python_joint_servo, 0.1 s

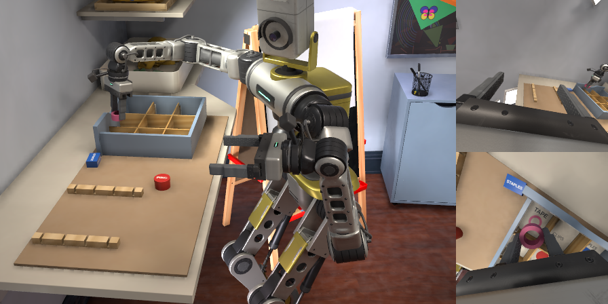R joints 85 70 -75 91 -91 93 3, 465 -407 145, 12 4 -99, 30 -95 -1, 43. L joints 13 45 52 121 -81 82 -16, 380 377 369, 83 -55 -7, -56 -83 -1, 110. Torso joints 354. Base. Camera 688 1212 859, -31 -82 -48, -93 36 -1
right.servo_j([1.487, 1.229, -1.317, 1.593, -1.596, 1.621, 0.054])
right.gripper.move(0.043)
left.servo_j([0.235, 0.788, 0.905, 2.118, -1.408, 1.432, -0.275])
left.gripper.move(0.110)
torso.move(0.354)
base.move(0.000, 0.000, 0.000)

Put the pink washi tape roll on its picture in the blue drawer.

right.servo_j([1.466, 1.233, -1.325, 1.598, -1.606, 1.595, 0.054])
